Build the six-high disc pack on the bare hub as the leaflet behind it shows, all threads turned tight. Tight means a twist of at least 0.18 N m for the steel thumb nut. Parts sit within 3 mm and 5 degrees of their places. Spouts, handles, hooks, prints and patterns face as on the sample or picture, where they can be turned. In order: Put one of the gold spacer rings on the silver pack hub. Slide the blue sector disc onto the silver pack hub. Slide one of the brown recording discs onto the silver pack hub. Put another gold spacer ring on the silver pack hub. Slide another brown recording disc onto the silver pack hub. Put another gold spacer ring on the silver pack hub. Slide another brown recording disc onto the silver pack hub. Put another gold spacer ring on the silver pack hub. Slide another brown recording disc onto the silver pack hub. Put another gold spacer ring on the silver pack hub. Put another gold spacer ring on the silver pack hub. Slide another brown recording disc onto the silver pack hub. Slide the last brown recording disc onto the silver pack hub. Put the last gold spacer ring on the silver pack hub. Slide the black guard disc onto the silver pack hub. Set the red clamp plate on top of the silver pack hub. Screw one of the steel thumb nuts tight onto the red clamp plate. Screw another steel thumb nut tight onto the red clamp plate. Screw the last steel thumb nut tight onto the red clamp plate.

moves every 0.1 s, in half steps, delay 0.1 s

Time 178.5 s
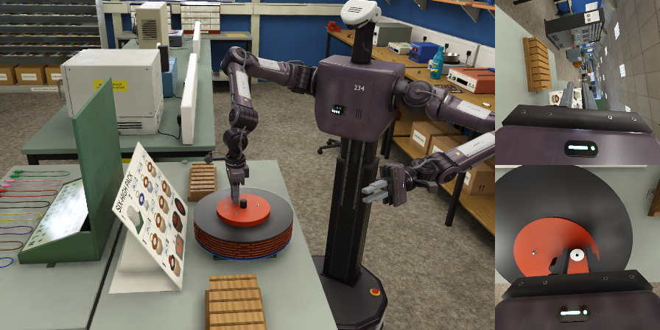C526 R493682552500600500484500599032e492581621 L579637482415507448481404519015e707614547

R500498503500536500500
R500500503500562500500
R500500503500588500500
R500500503498600501500
R500500503498602501500
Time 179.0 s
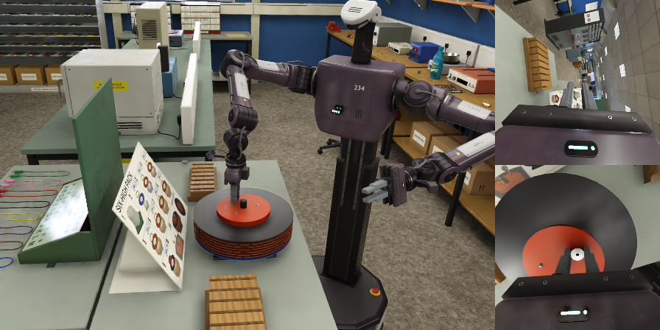C526 R493682552500600501532499595024e491584621 L579637482415507448481404519015e707614547

R500500503500602500500
R500500503500602500500
R500500503498602501500
R500500503498602501500e499510498
R500500503500602500500e504498492
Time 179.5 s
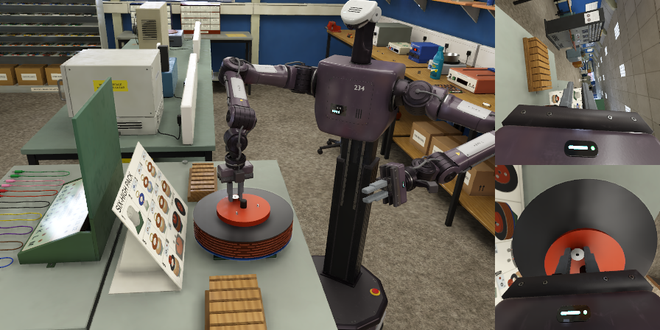C526 R493682552500600500596500527024e489590623 L579637482415507448481404519015e707614547

R500500503500602500500
R500500503500602500500e502502496
R500500503500602500500
R500500503500602500500e504496492
R500500503500602500500
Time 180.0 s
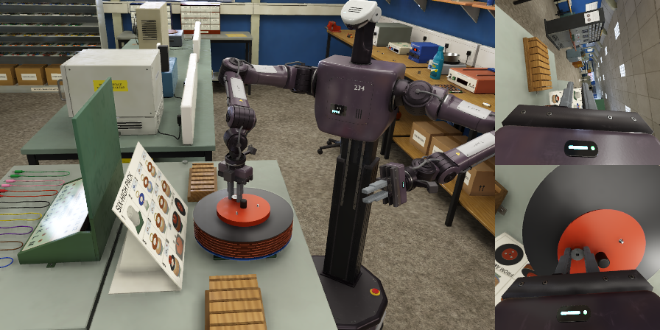C526 R493682552500600500576500435024e488591623 L579637482415507448481404519015e707614547

R500500503500602500500e502500496
R500500503500602500500e504496495
R500500503501602502500
R498500504500602500500e502504493
R498500504500602500500
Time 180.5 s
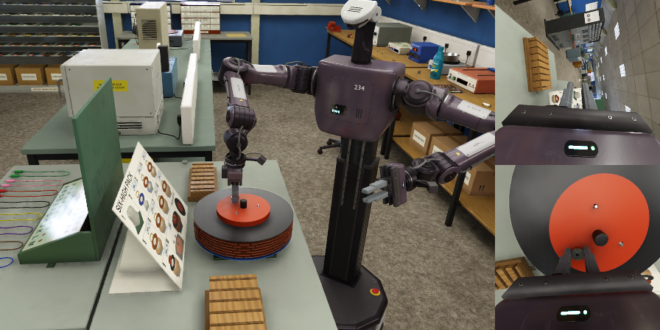C526 R493682552500600500489500401024e489590623 L579637482415507448481404519015e707614547

R498500504500602500500e504498492
R500500503500602500500
R500502503500602500500e504500492
R500502503500602500500e504500492
R500502503500600500500e500506497
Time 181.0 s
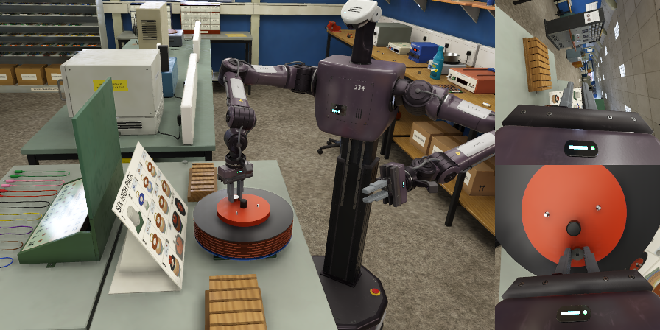C526 R493682552500600500412500453024e489590623 L579637482415507448481404519015e707614547

R499502506500602500500e502500496
R499502506500602500500
R501502504500602500500e502500496
R501502504500602500500
R501502504500602500500e501512494
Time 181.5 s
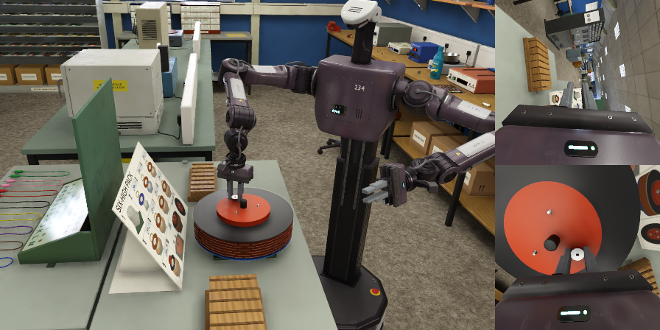C526 R493683552500600500412500547024e488590623 L579637482415507448481404519015e707614547

R501502504500594500500
R501502504500558500500
hold
R501502504500504500500
hold
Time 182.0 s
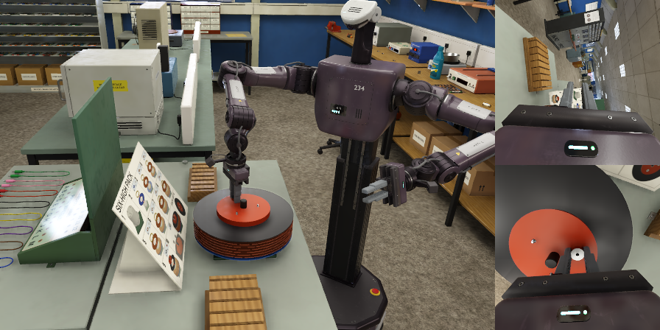C526 R493683552500600500458500591024e488593623 L579637482415507448481404519015e707614547

hold
R501500504500492500510
R501498504500480500508
R501498504499446498500
R501498504500412500500e507480492
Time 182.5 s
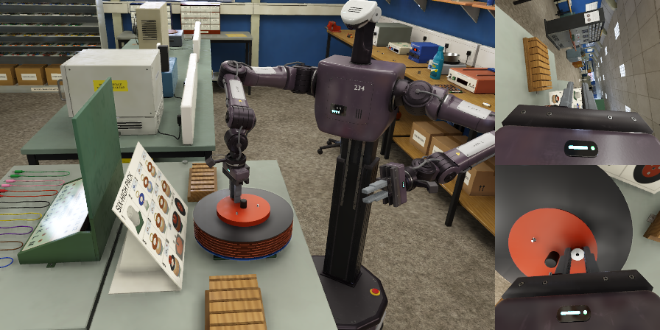C526 R493683552499600500453500588024e488593623 L579637482415507448481404519015e707614547

R500498503500398500500
R501496502500396500500
R500498503500396500500
R500500503500396500500e510478490
R500500503500396500500
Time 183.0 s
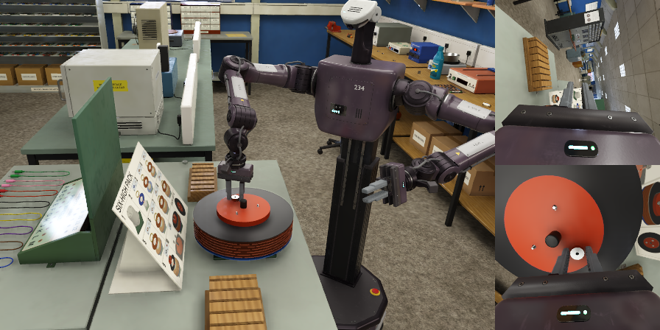C526 R493682553500600500401500516032e489588623 L579637482415507448481404519015e707614547

R501498502500396500500
R501498502500396500500
R500498503500396500500e505494494
R500498503499396498500e500504497
R500500503500396500500
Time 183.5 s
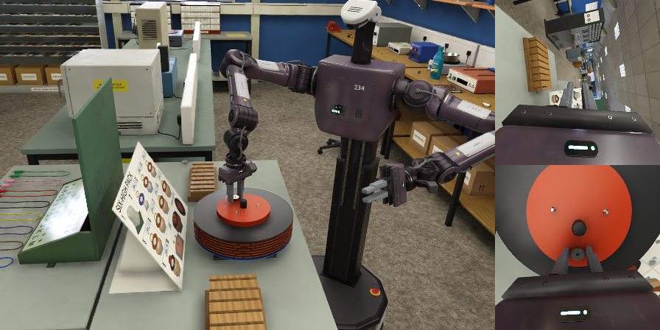C526 R493682552500600500433500425032e491583621 L579637482415507448481404519015e707614547

R500500503500396500500e502504493
R500498503500396500500
R501500504500396500500e500504497
R500498503500396500500
R500500503500396500500e500506497
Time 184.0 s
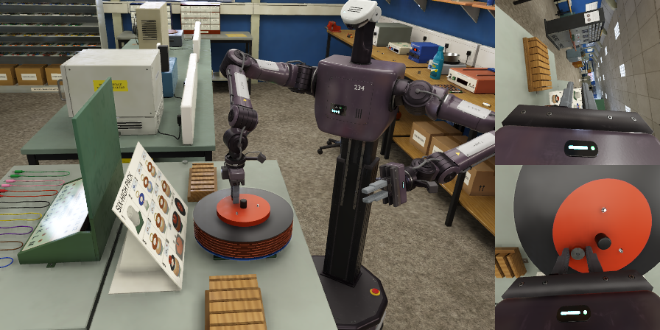C526 R493682552500600500526500404032e491583621 L579637482415507448481404519015e707614547

R501498502499396498500
R501500504499396498500e500504497
R500498503500396500500e499506498
R500498503500396500500
R500498503500396500500e502502496
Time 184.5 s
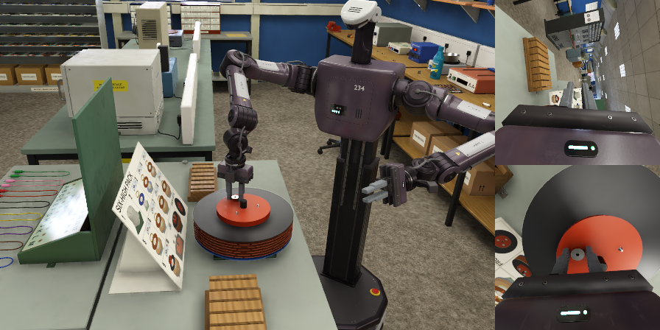C526 R493683552500600500595500470032e491584621 L579637482415507448481404519015e707614547

R500498503500396500500
R500500503500396500500e500504497
R501498502499396498500
R501500504500396500500e499510496
R500498503500394500500
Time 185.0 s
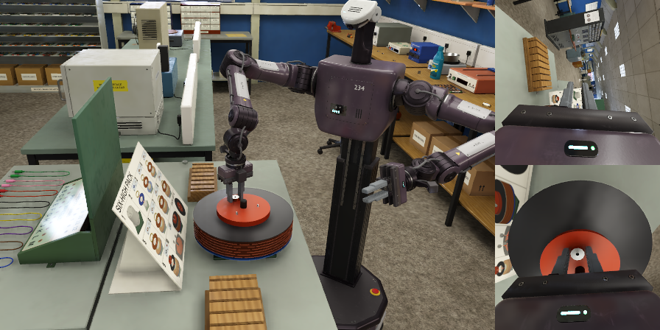C526 R493683552500600500577500563032e491583621 L579637482415507448481404519015e707614547

R500500503500396500500
R501498502500396500500
R501498504500402500500
R500498503499440498500
R500498503499480498500
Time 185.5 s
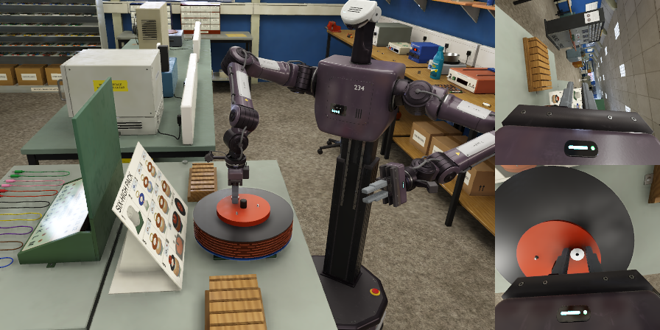C526 R493682552500600500490500600032e493580620 L579637482415507448481404519015e707614547

hold
hold
R500500503500504500468
R500500503500510500500
R500498503500522500500
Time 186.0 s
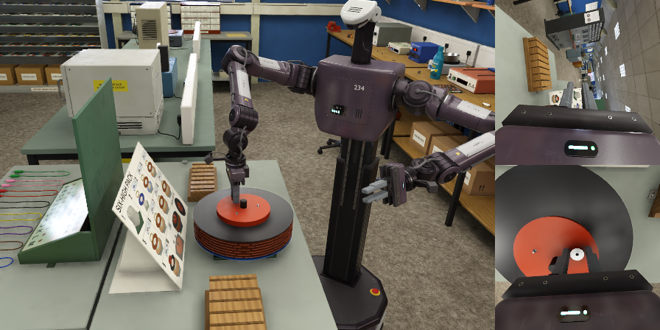C526 R493682552500600500482500598032e493579621 L579637482415507448481404519015e707614547

R500498503500536500500
R500500503500564500500
R500500503500590500500
R500500503500600500500
R500500503500600500500
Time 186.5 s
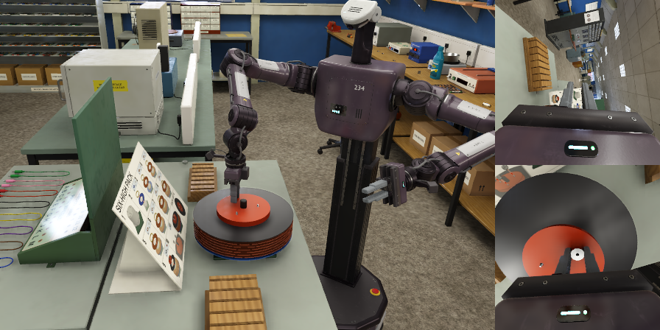C526 R493682552500600500531500595024e491583622 L579637482415507448481404519015e707614547

R500500503501602502500
R500500503500602500500
R500500503500602500500e500516493
R500500503500602500500
R500500503500602500500
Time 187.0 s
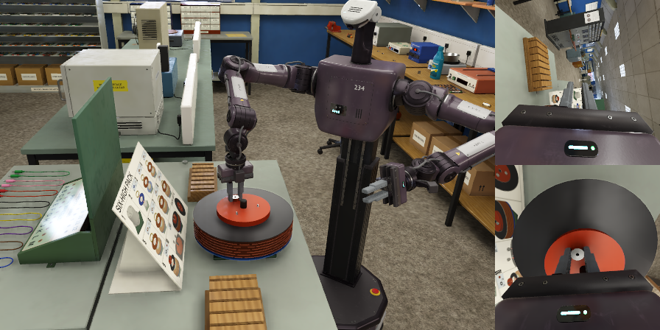C526 R493682552500600500596500528024e489588623 L579637482415507448481404519015e707614547

R500500503500602500500e502504493
R500500503500602500500
R500500503500600500500e504496495
R500500503500602500500
R500500503500602500500e502500496
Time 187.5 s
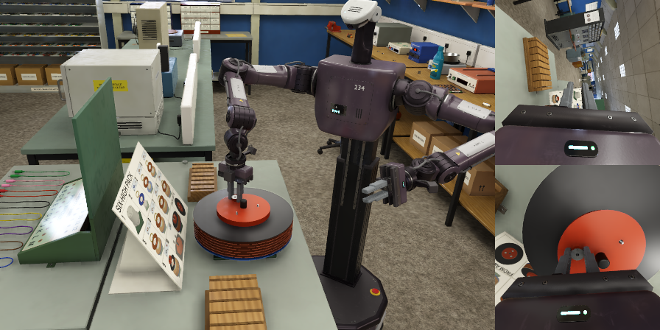C526 R493683552500600500571500429024e489590623 L579637482415507448481404519015e707614547

R500500503500602500500
R498500504500602500500e502504493
R498500504500602500500e504496495
R498500504500602500500e502500496
R498500504500602500500e504498492
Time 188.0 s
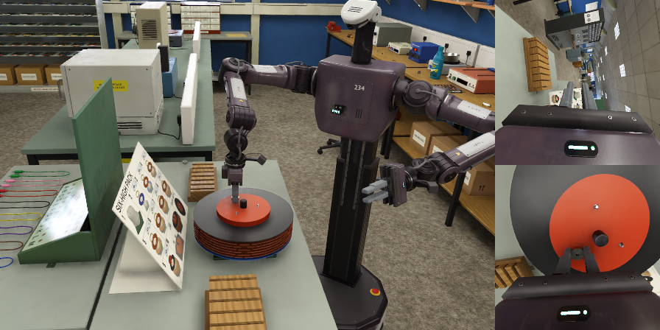C526 R493683552500600500491500400024e489590623 L579637482415507448481404518015e707614547

R498500504500602500500
R500500503500602500500e502504493
R500500503500602500500e504500492
R500500503500602500500e504500492
R500500503500604500500e502504493
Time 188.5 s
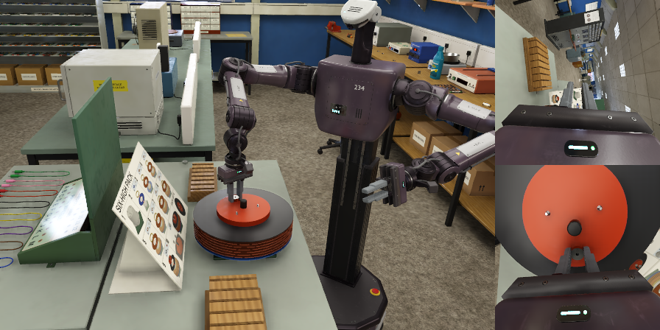C526 R493683552500600500413500451023e489590623 L579637482415507448481404519015e707614547

R500500503500604500500e502504493
R500500503500604500500e502500496
R500500503500604500500
R500500503500604500500
R500500503500604500500e499512498
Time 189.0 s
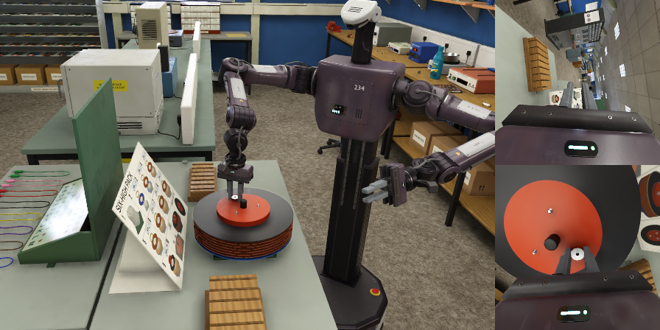C526 R493683552500600500411500545023e488591623 L579637482415507448481404519015e707614547

R500500503500596500500e504498492
R500500503500560500500
R500500503500522500500
hold
R500500503500504500500
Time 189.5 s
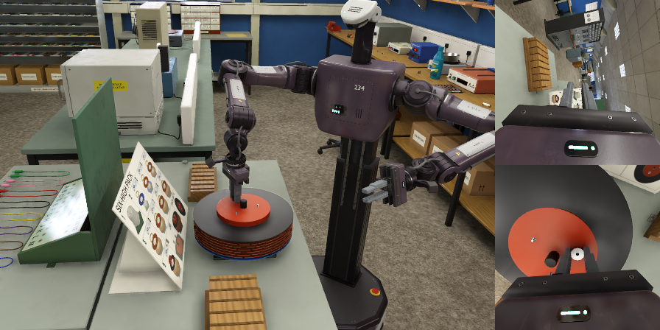C526 R493683552500600500455500589023e488592623 L579637482415507448481404519015e707614547

hold
R500500503500502500510
R500500503500496500508
R500498503500484500500
R500498503500448500500e505488494
R500498503500412500500
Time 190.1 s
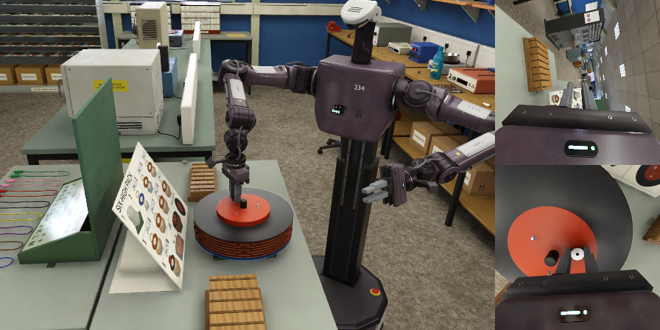C526 R493683552500600500447500585027e488592623 L579637482415507448481404519015e707614547

R500498503500398500500e508480491
R500498503500396500500
R501498502500396500500e510478490
R502498503500394500500
R501498504500394500500
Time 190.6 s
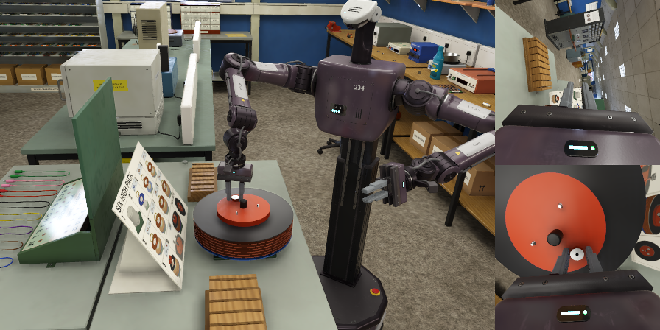C526 R493682552500600500400500494031e490585622 L579637482415507448481404519015e707613547

R500498503500396500500
R500500503500396500500e507494492
R500500503500402500500e500506497
R500498503499440498500
R500498503500480500500
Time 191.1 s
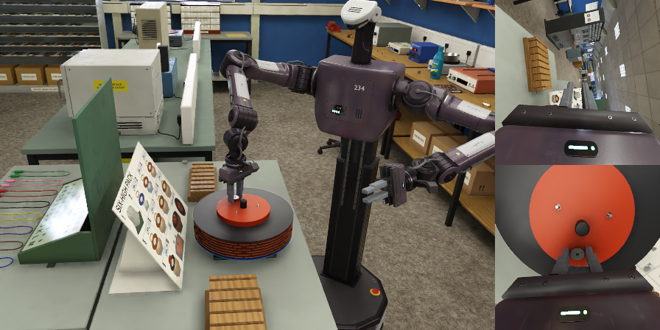C526 R493682552500600500438500422031e491583621 L579637482415507448481404518015e707614547

hold
hold
R500500503500504500469
R500500503499510498500
R500498503499522498500
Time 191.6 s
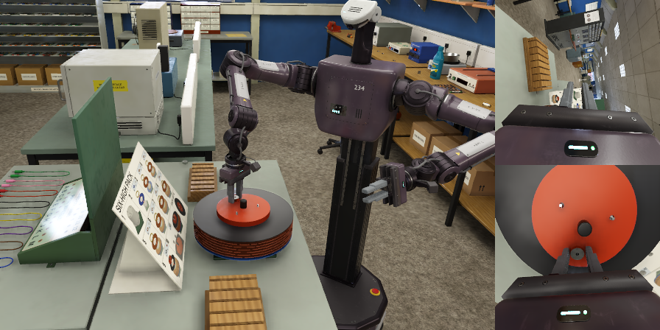C526 R493683552500600500439500421031e491583621 L579637482415507448481404519015e707614547

R500498503500536500500
R500498503500564500500
R500498503500592500500
R501498502500602500500
R500498500500600500500
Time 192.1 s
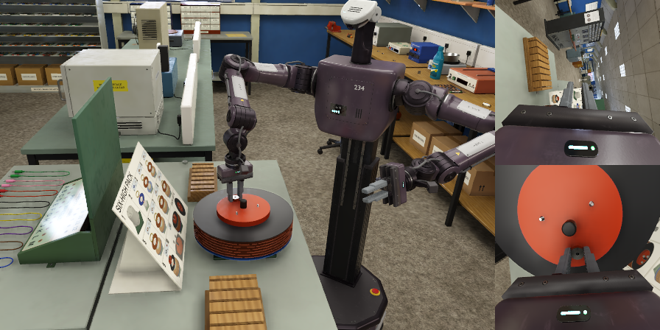C526 R493683552500600500406500466023e489587623 L579637482415507448481404519015e707614547

R498498501500574500500e501510494
R498498501500544500500
R498498501500522500500
hold
hold
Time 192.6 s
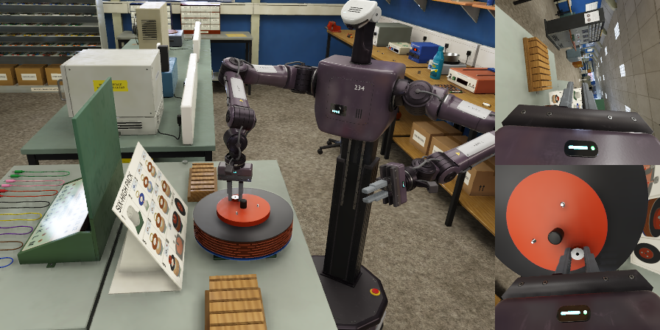C526 R493683552501600500401500510023e489590623 L579637482415507448481404519015e707614547

R500498503498506501519
hold
hold
hold
hold
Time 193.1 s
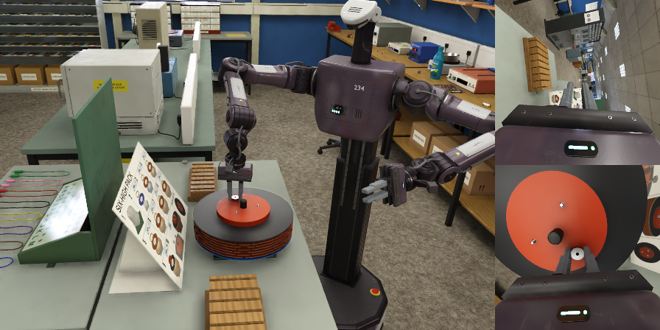C526 R493683552500600500401500512027e488590623 L579637482415507448481404519015e707614547

hold
hold
hold
R500490503
R500478503e507482492
R501464502e509468496
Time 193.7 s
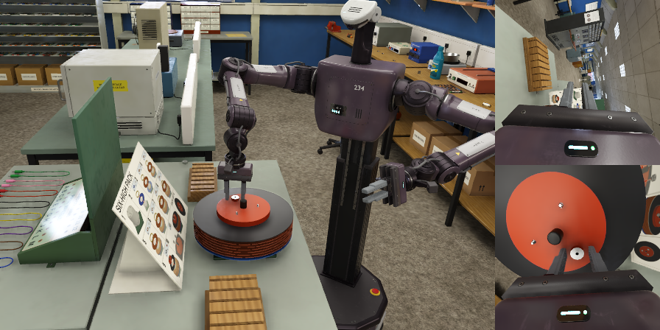C526 R493682552500600500401500513042e488590623 L579637482415507448481404519015e707614547

R500456507e507470502
R490468527495492504500
R480486550492484509500
R471504571490478510500
R465514583490474507500
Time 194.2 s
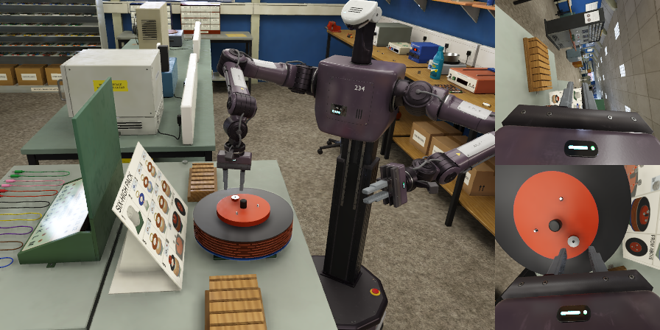C526 R490674559496600495400496505042e485584637 L579637482415507448481404518015e707614547

R462520590492470506500
R459522595496468505500
R460522597498466504500
R459520595500464503500
R458520598502462503500
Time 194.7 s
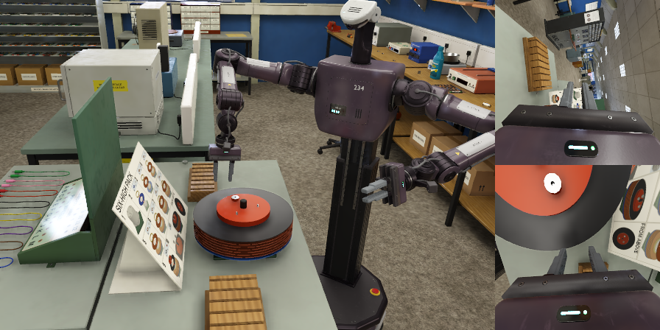C526 R480679582494599488403491479042e481589661 L579637482415507448481404519015e707614547

R458520598504462502500
R457522599504464502500
R457520597504464502500
R457520597506462501500
R457520597506462501500
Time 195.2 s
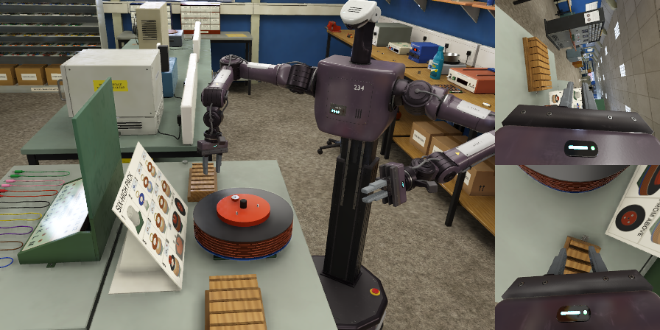C526 R467685609496599489416491446042e487601686 L579637482415507448481404519015e706614547

R457522597504462502500e528524551
R458522598504462502500e528516544
R458520598504462502500e525506537
R457520597504462502500
R457520594504462502500
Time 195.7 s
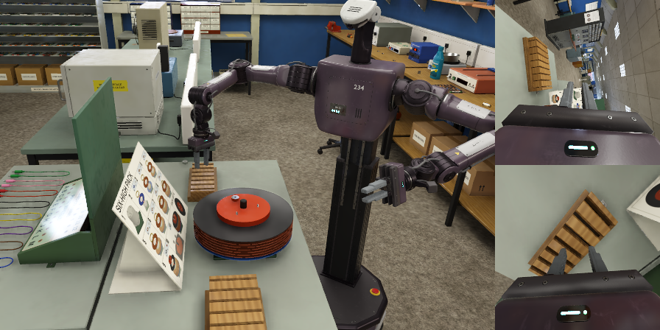C526 R455692636499600492441493420042e496607701 L579637482415507448481404519015e706614547

R459520595504462502500
R458520598506462501500
R458522598506462501500
R459522595504464502500
R460524594504464502500
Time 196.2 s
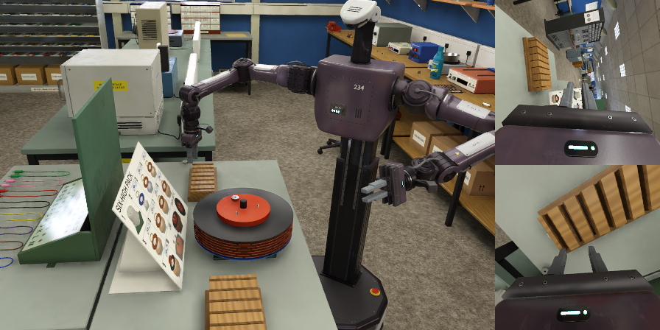C526 R443698662501600496473496404042e499607706 L579637482415507448481404519015e706614547

R462524590504466502500
R468526584504468502500
R475526573504472502500
R480524560502476503500
R487518542501484502500
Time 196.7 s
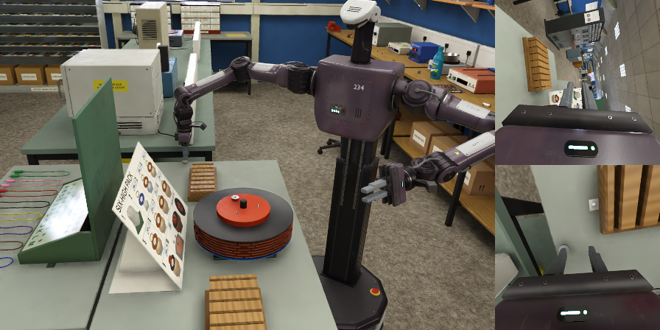C526 R432705686501600499504499400042e497605703 L578637482415507448481404519015e706614547

R493514525501490502500
R498512514
R500510507500498500500
R502510503
R503508500
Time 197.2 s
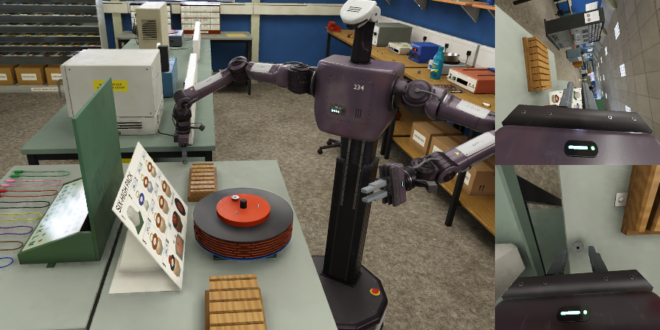C526 R430710693500600500513500401042e495605701 L578637482415507448481404519015e706614547

R503504500
hold
hold
hold
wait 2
R505496496
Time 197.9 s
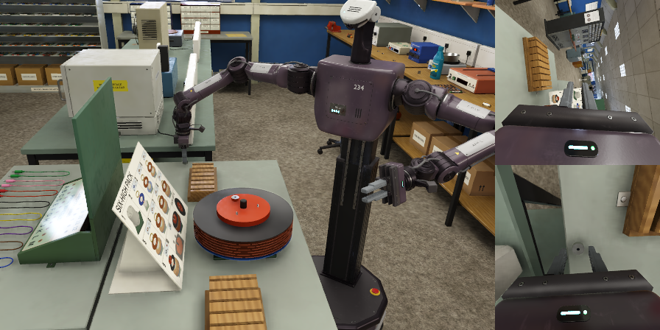C526 R430712693500600500513500401042e495605700 L578637482415507448481404519015e706614547

hold
hold
hold
R503508500
R504516499
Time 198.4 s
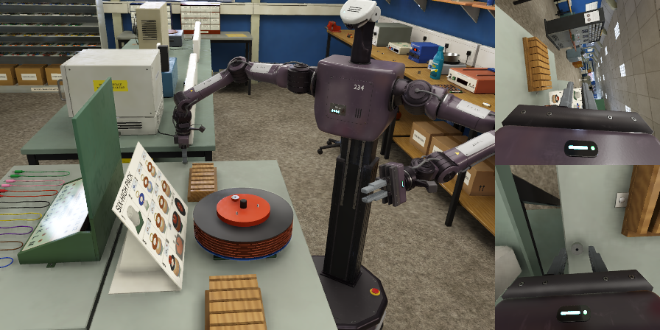C526 R430712693500600500513500401042e495605700 L578637482415507448481404519015e706614547

R504520499
R504518499
R506510501
hold
R503498500
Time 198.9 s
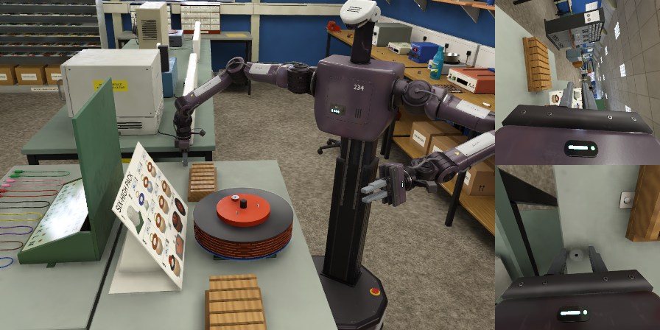C526 R431716692500600500513500401042e493605698 L578637482415507448481404519015e706614547

hold
R503498500500500500460
R503498500500500500460
R503498500500500500460
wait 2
R503496500501500502465
hold
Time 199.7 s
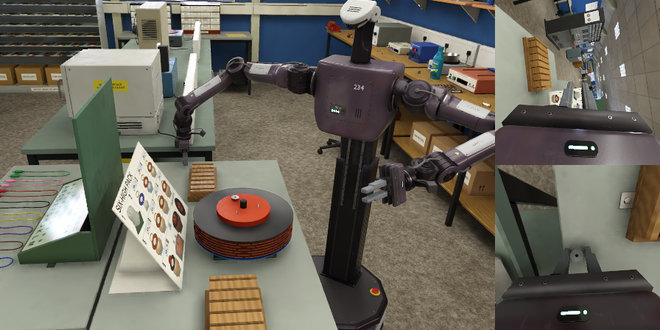C526 R431717692500600500513500401024e494605698 L578637482415507448481404519015e706614547

hold
hold
hold
R501488502
R502478499
R505466494500496500500
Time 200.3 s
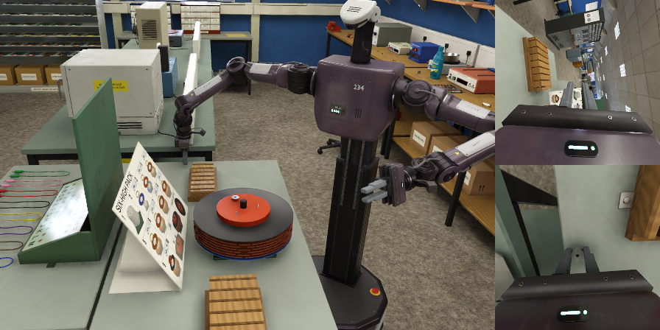C526 R430715692500600500513500401023e494605699 L578637482415507448481404519015e706614547

R510456487500492500500
R521454472498482501500
R529454456498472501500
R534456442500466503500
R538460434500464503500
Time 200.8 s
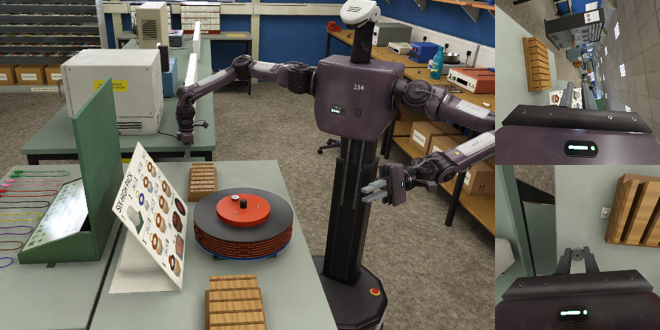C526 R435704684499600500529500404023e499604706 L579637482415507448481404519015e706614547

R544466428501462502500e513502510
R544470422500462503500e506504508
R546474418500462503500e498500501
R548476417498462501500e492502493
R549478414498462501500
